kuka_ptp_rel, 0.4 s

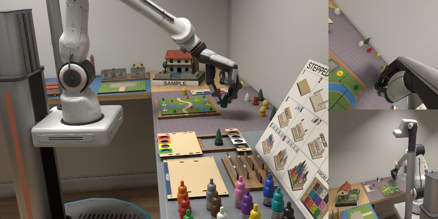R joints 0 2 124 -17 16 -8, 617 -5 77, 8 -22 -97, 98 21 4, 13, tips 21 49 177, 34 84 178, 9 83 178, -14 60 82, -31 58 74. Torso joints 398. Base. Camera 542 -1332 464, -11 95 -30, 99 10 -5

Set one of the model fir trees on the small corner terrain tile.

PTP_REL {A1 -6.49, A2 -2.13, A3 3.44, A4 -34.77, A5 3.77, A6 35.47}
GRIP(0.0)
